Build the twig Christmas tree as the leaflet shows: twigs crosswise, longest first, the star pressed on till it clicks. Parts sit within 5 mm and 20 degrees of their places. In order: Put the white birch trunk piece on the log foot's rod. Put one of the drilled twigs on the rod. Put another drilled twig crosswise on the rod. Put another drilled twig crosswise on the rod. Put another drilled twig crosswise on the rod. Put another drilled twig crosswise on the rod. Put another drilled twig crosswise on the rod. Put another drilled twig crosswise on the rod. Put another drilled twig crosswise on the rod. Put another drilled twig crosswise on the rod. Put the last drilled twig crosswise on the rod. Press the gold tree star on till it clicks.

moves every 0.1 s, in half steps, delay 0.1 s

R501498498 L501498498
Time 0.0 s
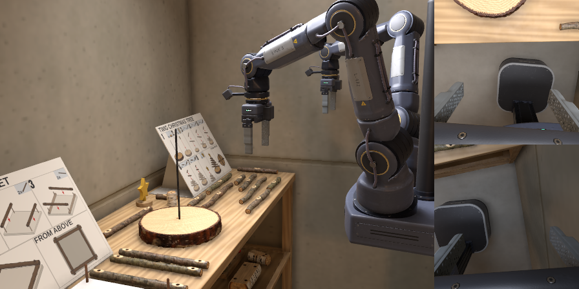C512 R609561701500600500546500589110e658484642 L527569564500600500546500589110e575483509

B503503503
L502500499 B511512510
B521522518
R493498494 B530532525
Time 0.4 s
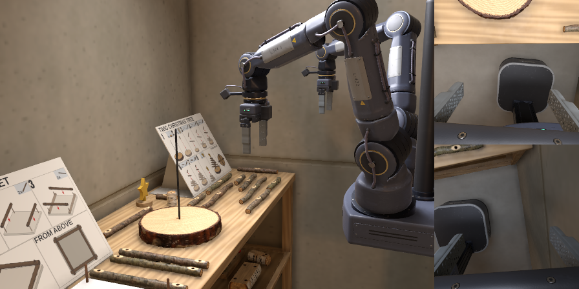C512 R603561699500600500544501590110e654484642 L523568561500600500544500590110e573483507

B536539532
B539542534
B538541533
B534538531
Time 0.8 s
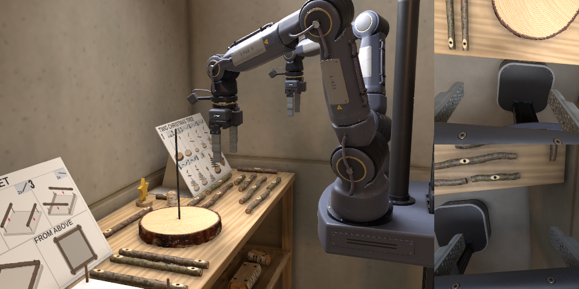C512 R563561685500600500534500594110e619484633 L499569539500600500534500594110e554483490

B527530525
B518518515
B508508507
hold
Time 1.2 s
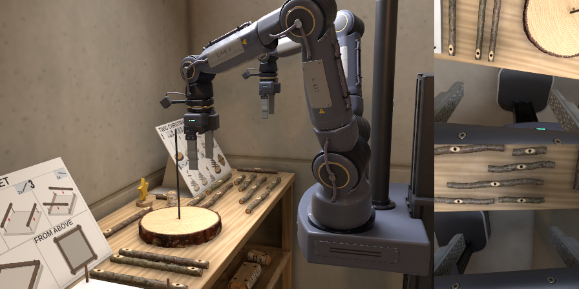C512 R545561676500600500529500596110e605484627 L488569527500600500529500596110e547483481

hold
hold
hold
L499500498
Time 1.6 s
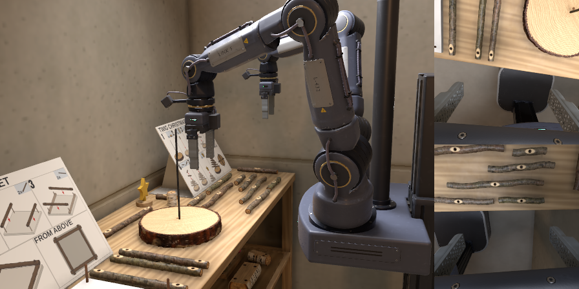C512 R546561676500600500529500596110e604484627 L489569527500600500529500596110e547483481

hold
hold
R476512488501508502460 L507482473500494500500
R447526475502518507460 L511462443500488500500
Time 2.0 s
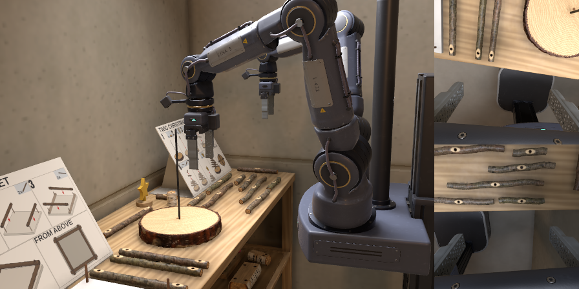C512 R545561676500600500530500595110e604484627 L489568527500600500529500596110e547483481

R427534464504524509460 L514448423500484500500
R420538460505526512460 L517442413500482500500
R416542459505528512463 L517440411500480500500
R413540460506528510500 L517442411500480500500
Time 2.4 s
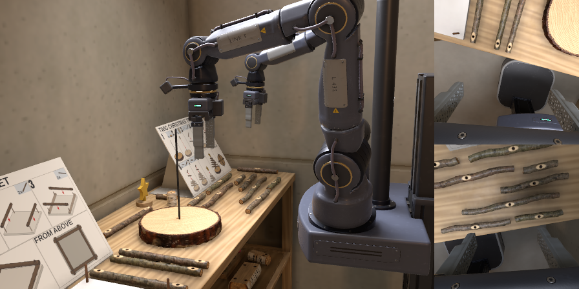C512 R529570669493600504547500588072e599485631 L492557510500600500516500599110e558482474

R413540462506528510500 L515452411500478500500
R415542463507528512500 L515466413500478500500
R415542461508530510500 L513496435498480499500
R415540461508530510500 L509522467498484499500
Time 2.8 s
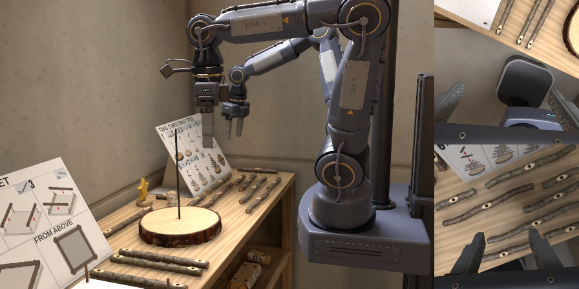C512 R507580659488599511567500575056e583489636 L495549490500600501499499600110e571483469

R413542462510528511500 L504522486
R415542463510528509500
R417540463510530509500
R419540464510530509500
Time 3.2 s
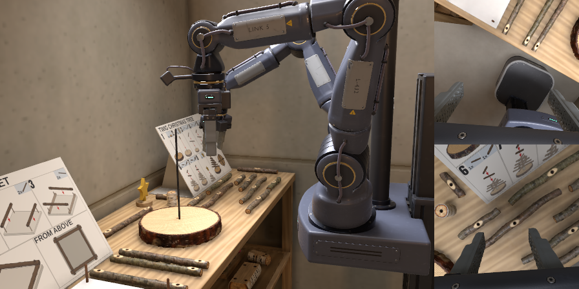C512 R490589652485597520580500561056e570493634 L496552489500600500495500600110e571483469

R417540463511528507500
R416540465511528507500
R419542464511528507500
R420544464511528505500
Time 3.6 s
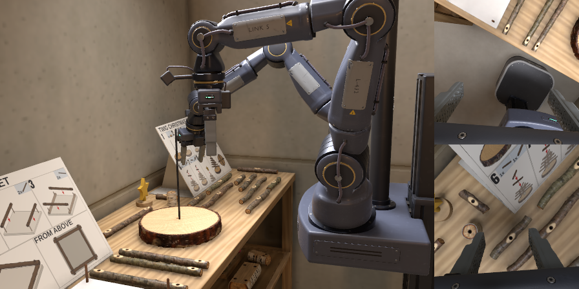C512 R472598644486594530591500542056e550501627 L496552489500600500495500600110e571483469

R430550469511530505500
R444556477511528505500
R465556484510524503500 L504498501
R487544494508516502500e467544483
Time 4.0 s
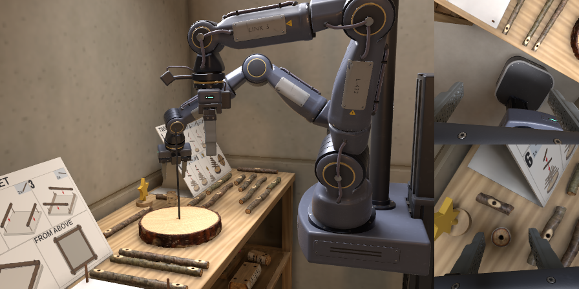C512 R457611638492591541598499519056e529518613 L496552489500600500495500600110e571483469

R498524499
R501508502501502502500
hold
R502498501500500500500
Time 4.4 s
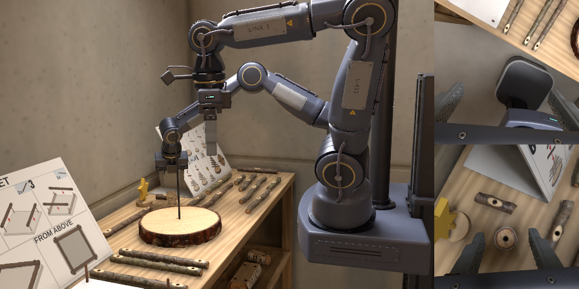C512 R456615637493590543599500516056e527521613 L496552489500600500495500600110e571483469

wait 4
L504498501
R504498501
hold
hold
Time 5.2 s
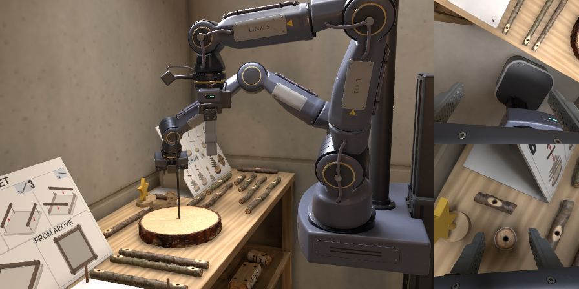C512 R456614637493590543599500516056e528521613 L496552489500600500495500600110e571483469

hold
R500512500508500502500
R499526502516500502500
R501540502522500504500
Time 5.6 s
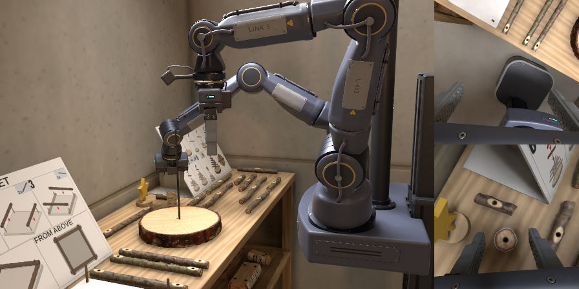C512 R456616638492588547599500516056e527521612 L496551489500600500495500600110e571483469

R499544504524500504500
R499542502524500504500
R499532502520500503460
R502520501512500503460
